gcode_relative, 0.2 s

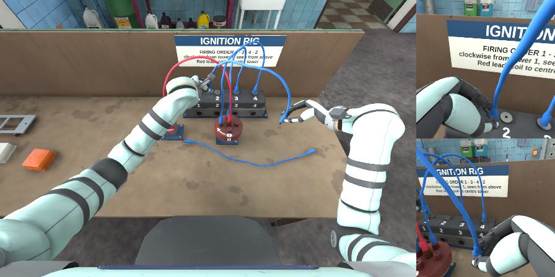R 455 -246 185, 10 73 -68, 99 -14 0, 7, tips 13 29 104, 19 49 107, 4 48 104. L 606 -5 168, 36 -64 -68, -87 -49 0, 7, tips 12 -29 105, 18 -49 106, 4 -48 106. Base. Head 0 52. Camera 117 -1 586, 54 0 -84, 0 -100 0

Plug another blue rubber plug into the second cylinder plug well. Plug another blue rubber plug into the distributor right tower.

T1 G91 G1 X7.4 Y-3.4 Z6.0 A0.0 B0.0 C0.0 S0.0
T2 G91 G1 X30.0 Y-11.6 Z-3.4 A0.0 B0.0 C0.0 S0.0
